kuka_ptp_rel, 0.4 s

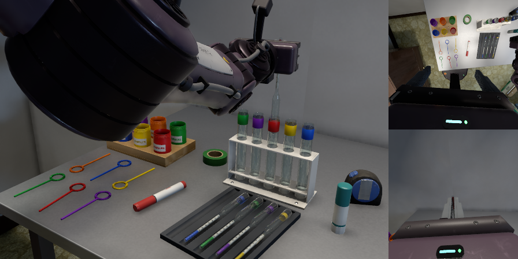R joints 28 39 -51 80 18 2 49, 712 -191 315, 95 33 0, 33 -95 1, 5. L joints 127 15 -119 86 -76 37 156, 523 76 466, 0 0 -100, 0 -100 0, 110. Torso joints 912. Camera 65 -619 449, 65 66 -37, 71 -70 0

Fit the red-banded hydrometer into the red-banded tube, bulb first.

R: PTP_REL {A1 -1.08, A2 -7.85, A3 -0.85, A4 -14.39, A5 2.96, A6 9.93, A7 -1.53}
R: GRIP(4.4)
